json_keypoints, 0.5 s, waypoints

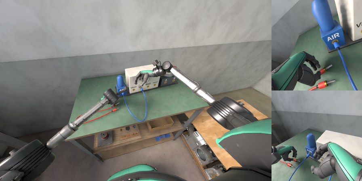R 569 -170 981, -21 61 -76, 94 33 1, 27, tips 15 26 124, 24 68 126, 6 68 125, -10 41 66, -22 39 59. L 543 24 851, 2 -5 -100, -93 -37 0, 8, tips 16 -39 121, 23 -61 124, 6 -61 123, -10 -40 65, -21 -39 58. Base. Camera 105 -23 1383, 70 -20 -69, -26 -96 1
{"right": {"points": [594.4, -243.4, 1072.4, 546.9, -177.9, 980.6, 591.6, -162.2, 981.0], "thumb": [14.6, 25.7, 124.3], "index": [23.5, 68.1, 125.5], "middle": [6.4, 68.0, 125.4], "ring": [-10.0, 40.7, 66.2], "little": [-21.6, 39.5, 59.3]}, "left": {"points": [540.2, 30.4, 970.8, 529.8, 19.2, 851.0, 555.8, 29.5, 851.0], "thumb": [15.8, -38.5, 121.4], "index": [23.1, -61.5, 124.0], "middle": [6.2, -61.2, 123.1], "ring": [-9.7, -40.2, 64.8], "little": [-21.5, -39.1, 58.3]}, "base": [0.0, 0.0, 0.000]}

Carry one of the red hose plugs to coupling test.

{"right": {"points": [594.1, -243.1, 1073.2, 546.6, -177.6, 981.4, 591.4, -161.9, 981.8], "thumb": [14.7, 24.9, 124.4], "index": [23.5, 68.6, 125.6], "middle": [6.2, 67.8, 125.3], "little": [-21.4, 39.5, 59.5]}, "left": {"points": [540.9, 28.5, 943.8, 524.0, 13.9, 823.9, 564.1, 30.7, 824.1], "thumb": [14.8, -27.3, 124.3], "index": [24.2, -65.4, 125.5], "middle": [6.1, -65.4, 124.9], "ring": [-9.8, -40.2, 66.2], "little": [-21.3, -39.1, 59.9]}, "base": [0.1, 0.1, 0.000]}
